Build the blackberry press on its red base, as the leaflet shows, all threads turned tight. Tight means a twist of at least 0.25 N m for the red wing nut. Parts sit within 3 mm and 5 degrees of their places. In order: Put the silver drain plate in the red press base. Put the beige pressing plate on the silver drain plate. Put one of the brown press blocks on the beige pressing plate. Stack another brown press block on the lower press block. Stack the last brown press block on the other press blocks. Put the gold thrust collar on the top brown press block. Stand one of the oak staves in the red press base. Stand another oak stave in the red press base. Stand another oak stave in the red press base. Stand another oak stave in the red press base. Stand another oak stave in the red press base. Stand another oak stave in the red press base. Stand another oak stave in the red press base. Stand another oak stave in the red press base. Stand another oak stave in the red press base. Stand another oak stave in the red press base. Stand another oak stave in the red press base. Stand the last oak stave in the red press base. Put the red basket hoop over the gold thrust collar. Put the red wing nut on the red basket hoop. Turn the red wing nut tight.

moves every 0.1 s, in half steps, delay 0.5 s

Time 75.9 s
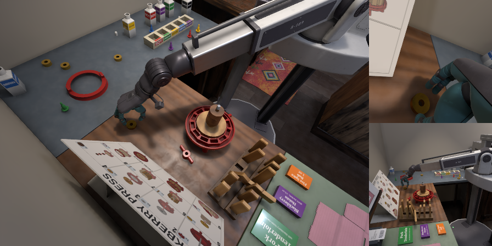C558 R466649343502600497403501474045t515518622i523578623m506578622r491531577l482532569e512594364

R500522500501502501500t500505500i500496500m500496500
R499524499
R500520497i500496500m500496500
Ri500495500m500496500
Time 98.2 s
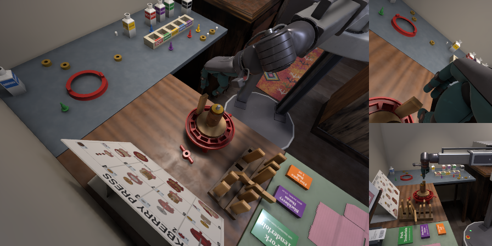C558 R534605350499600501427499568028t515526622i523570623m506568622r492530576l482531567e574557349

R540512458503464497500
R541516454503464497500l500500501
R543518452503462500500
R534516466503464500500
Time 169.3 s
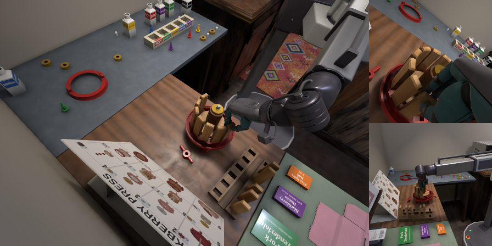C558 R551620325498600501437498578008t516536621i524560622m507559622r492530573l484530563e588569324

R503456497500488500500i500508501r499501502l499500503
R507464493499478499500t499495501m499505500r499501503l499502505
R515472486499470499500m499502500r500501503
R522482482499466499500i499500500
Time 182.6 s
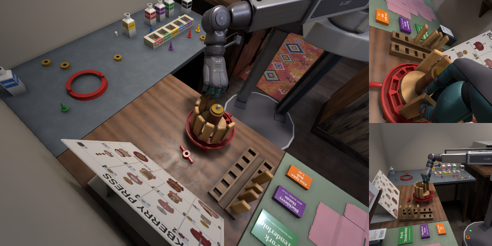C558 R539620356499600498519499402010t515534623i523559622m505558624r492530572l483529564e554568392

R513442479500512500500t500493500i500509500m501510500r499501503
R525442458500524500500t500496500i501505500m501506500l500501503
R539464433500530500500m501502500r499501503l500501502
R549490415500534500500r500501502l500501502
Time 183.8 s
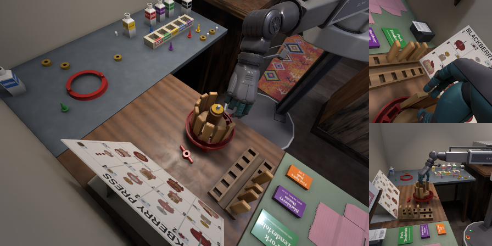C558 R555608329500600500480500402029t515525622i524569623m506569623r491532578l482531569e575558373

R552528409499534499500
R547536418499534499500
R534542442500528500500
R517540469499518501500
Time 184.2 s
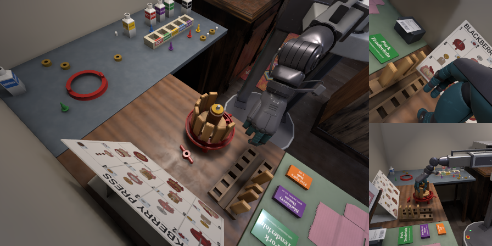C558 R567612309500600500454500411028t515526622i524569623m506569623r491532578l482532570e592561355

R505524488497510500500
hold
R500502500
R500500500
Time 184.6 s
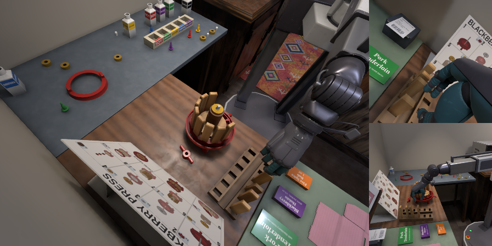C558 R577619290501600500433501426028t515526622i524569623m506569623r491532578l482532570e606566335

hold
hold
hold
R499500501
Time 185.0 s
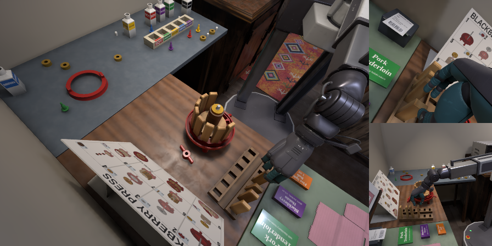C558 R579623288501600499428500431028t515526622i524569623m506569623r491532578l482532570e609571331

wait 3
R499514499t500503500i500499500m500496500
R499528499503500500500t500504500i500498500m500495500
R497532500m500495500
R497528500t500504500i500498500m500495500
R499516499t500503500i500498500m500495500
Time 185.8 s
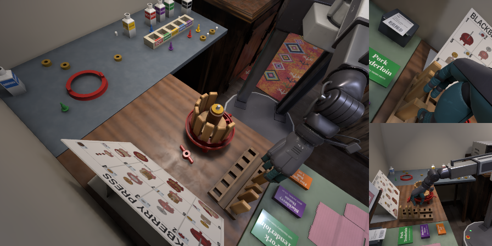C558 R579623288501600499428500431028t515526622i524569623m506569623r491532578l482532570e609571331

Rt500503500i500498500m500495500
R500500500t500503501i500497501m500495500
Rt500503500m500495500
Rt500499500i500496500m500499500
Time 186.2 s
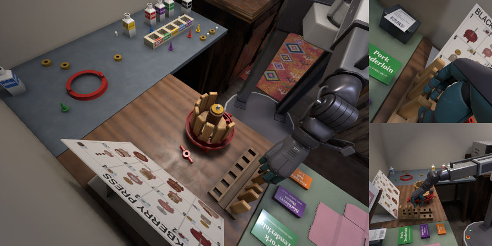C558 R579627288501600500428501431022t515529622i524568623m506565623r491532578l482532570e609575330

Ri500494499
Ri500494499
Ri500495499
Ri500495499
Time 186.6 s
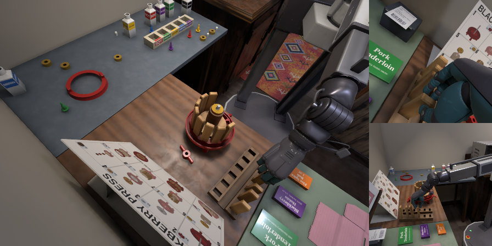C558 R579630288501600500428501431014t515533622i524565623m506559623r491532578l482532570e609577330

Ri500495499
Rt500503500i500499500m500499500
Rt501511497i499497499m500495498r500499498l501500499
Rt502520493i498494498m500491496r500499496l501499497
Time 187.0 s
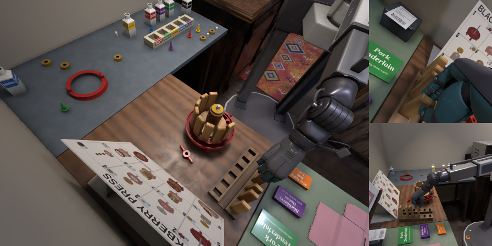C558 R579630288501600500428501431012t515531622i524559622m506558623r491532578l482532570e609577330

Rt503524490i497489496m499488494l502499496
Rt503522491r500499496l502499496
Ri497488496m499488494r500499496l502498497
hold
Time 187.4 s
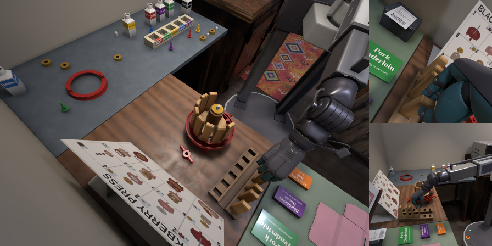C558 R579630288501600500428501431011t515530622i524556621m506558623r491532578l482532570e609577330

Rt502522491
Rm500489495
Ri499491497
hold
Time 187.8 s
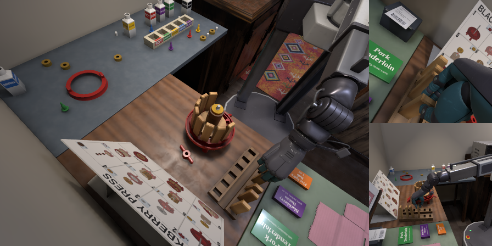C558 R579630288501600500428501431008t515534622i524556621m505557623r492531575l483531566e609577330

hold
hold
hold
hold
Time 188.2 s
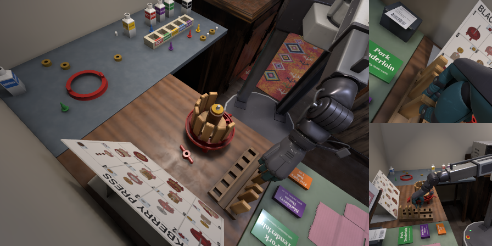C558 R579630288501600500428501431007t515533622i523556621m505556623r492530573l484529564e609577330

R499478499
R497454503500498500500
R490442523500494500500
R480440546500488500500
R468448568500486500500
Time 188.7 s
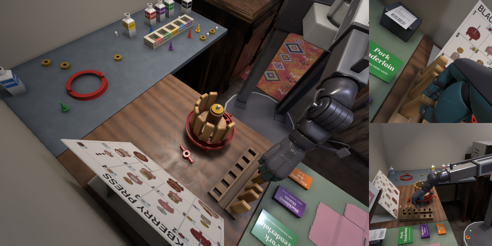C558 R579630288501600500428501431007t515533622i524555621m506556623r492530573l484529564e609577330

R462460581500484500500
R458474589500484500500
R458480589500484500500
R460484583500484500500
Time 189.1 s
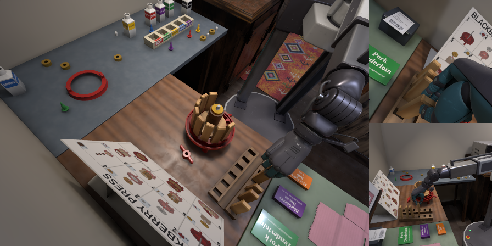C558 R578622290501600500430501429007t515533622i524555621m506556623r492530573l484529564e608570333

R464488576500484500500
R463490580500486500500
R459490587500488500500
R458492591500486500500
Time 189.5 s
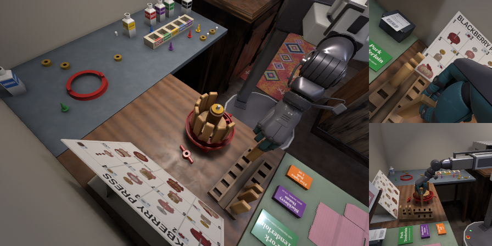C558 R570613307500600500439500421007t515533622i524555621m506556623r492530573l484529564e600562350

R457496593501486501500
R458502589501486501500
R463510580501486499500
R473520559501488499500
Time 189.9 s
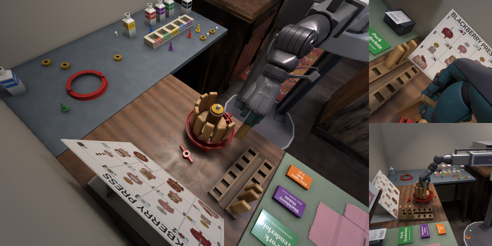C558 R562609326500600499449499414007t515533622i524555621m506556623r492530573l484529564e592560367

R484526536501492501500
R491518516501496501500
hold
R500500497
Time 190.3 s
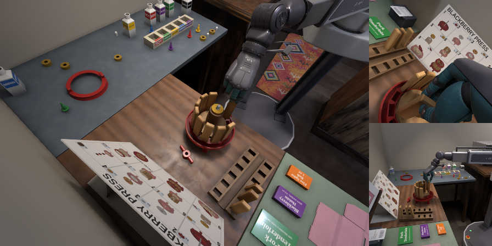C558 R553608346499600498458498409007t515533622i524555621m506556623r492530573l484529564e583559385

hold
hold
hold
R500500497
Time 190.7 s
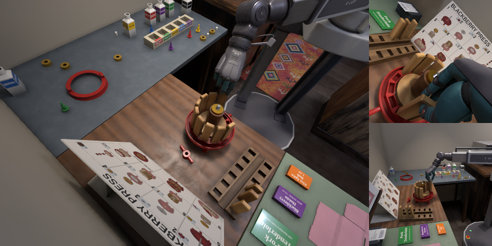C558 R548613356500600498464498407007t515533622i524555621m506556623r492530573l484529564e577562394

R501500496
hold
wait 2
R498502496501506499500
R495504493503510497500
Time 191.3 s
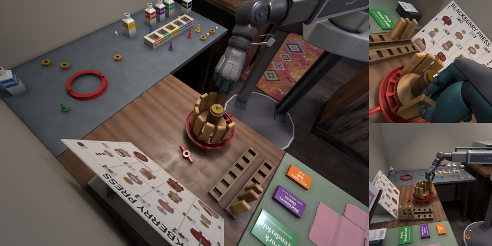C558 R548613356500600499464499407007t515533622i524555621m506556623r492530573l484529564e577562393

R497504492503512497500
R497502492501510499500
R498502493501508499500
R498504496
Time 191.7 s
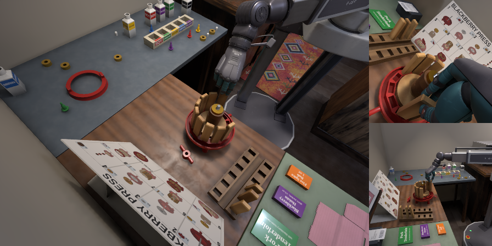C558 R548613355500600499464499407007t515533622i524555621m506556623r492530573l484529564e577562393

R500508497501502501500
R499512499
R500518500
R500522500
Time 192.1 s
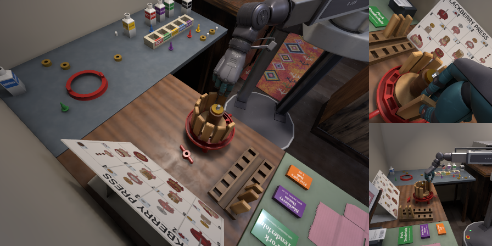C558 R548613354501600500456501410007t515533622i524555621m506556623r492530573l484529564e578563391

R500520497
R500516497
hold
hold
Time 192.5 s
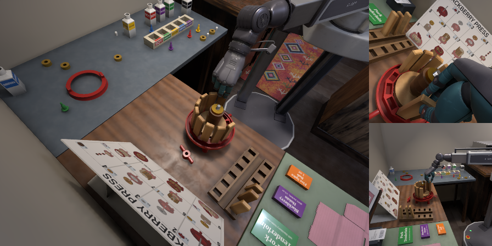C558 R548616354501600501455501411007t515533622i524555621m506556623r492530573l484529564e578564390

R500502497
hold
hold
hold
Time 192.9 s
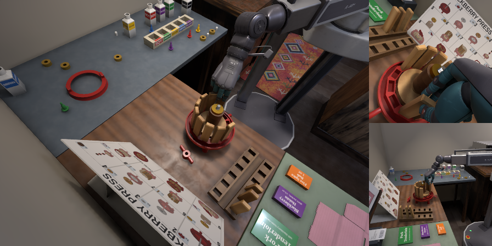C558 R548620354501600501455501411007t515533622i524555621m506556623r492530573l484529564e578567390

R500502500t501512496i499496498m500494497r500500499l499500500
R500504500t501500500i500501500m500501500r500501500l499500500
Rt500499500r500500501l501500500
R500502497t500499500r500500501l501500500
R500500497t500499500i500500501m500501500
R500496497i500501501r500500499
R500478497t500496499i500505501m500505499l500500501
R501458496t500493499i500510501m500509499r500500502l499502504
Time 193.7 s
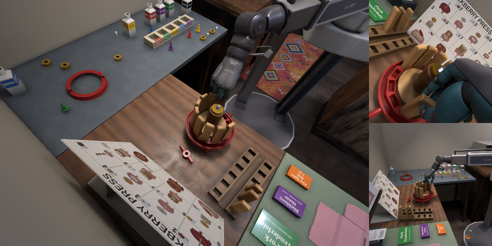C558 R548620354501600501455501411009t515533622i524557621m506557623r492530573l483529564e578568391

R507448474i500511501m500509500r500501503
R516452450500502500500t500497500l500501503
R524472422501506499500t500501501i500504500r500501502l500501502
R530492406503510497500m500501500l500501502
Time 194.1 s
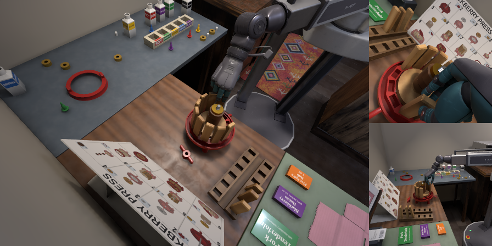C558 R548620354501600501455501411012t515531622i524558622m506559623r492530574l483529564e578567390

R533504398505514497500t500501500i500500499
R533512401505516497500l500501502
R529514408504516496500
R527514416504516496500
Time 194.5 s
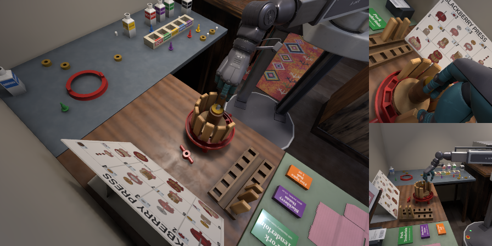C558 R549610348501600501454501411028t515525621i524569624m506568623r492531576l482530567e580559386

R528518415504516498500l500501501
R530520406504514498500
R533522401503514497500l500501501
R532524402504514496500
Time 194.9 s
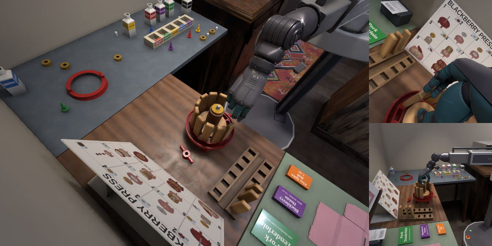C558 R556610328504600505446506416028t515526622i524569623m506569623r492531578l482531569e586558366

R532524405503512497500
R528524412501510499500
R522524431
R516520452
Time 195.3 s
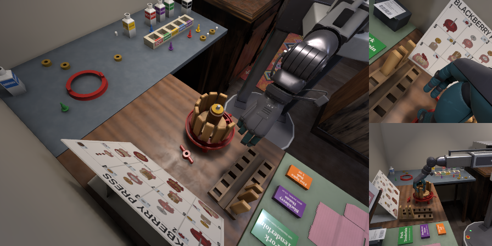C558 R563613309507599508436511424028t515526622i524569623m506569623r492531578l482532570e591561346

R509512475499500499500
hold
hold
hold
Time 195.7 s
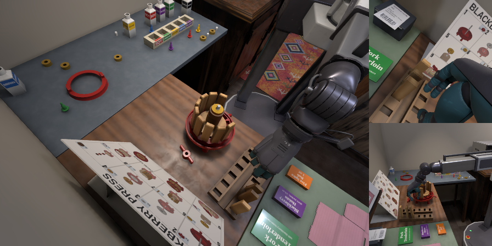C558 R570619288510599510429514431028t515526622i524569623m506569623r492531578l482532570e596565325

hold
hold
hold
R499500501
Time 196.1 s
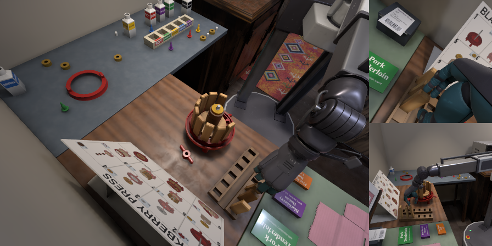C558 R572621281511599509429514431028t515526622i524569623m506569623r492531578l482532570e598567319

hold
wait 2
R499506499
R499512499
R499516499501500501500
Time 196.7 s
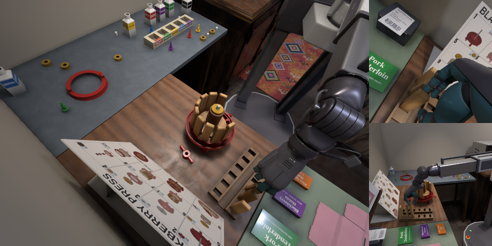C558 R572621282511599509429514431028t515526622i524569623m506569623r492531578l482532570e598567319

R499514499
R499508499
hold
hold
R503502505
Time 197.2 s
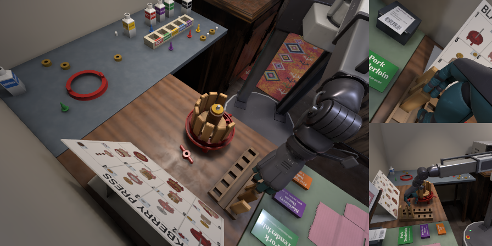C558 R572623282511599509429514431028t515526622i524569623m506569623r492531578l482532570e597568319

R508502510
R510502509m500501501
R510502509m500502501
R510502509
R509502508
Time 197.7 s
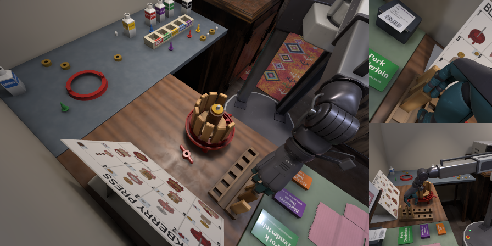C558 R572625282510599510429514431028t515526622i524569623m506568623r492531578l482532570e598570319

R506504505m501503501
R501502501
R497494497499500501500
R493488493496500504500m500503501
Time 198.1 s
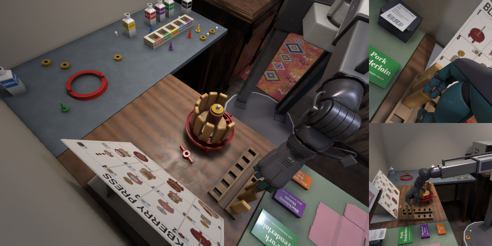C558 R574624284510599509429514431027t515526622i524569623m506568622r492531578l482532570e600570321

R490490491492500506500m499500500
R487498488489500509500
R488502486488500511500m500498499
R491502489489500509500
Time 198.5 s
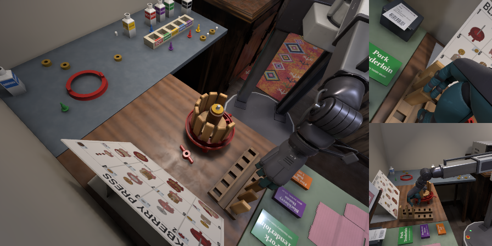C558 R575624285510599510429514431028t515526622i524569623m507568623r492531578l482532570e601569322

R494502495m500499500
hold
hold
hold
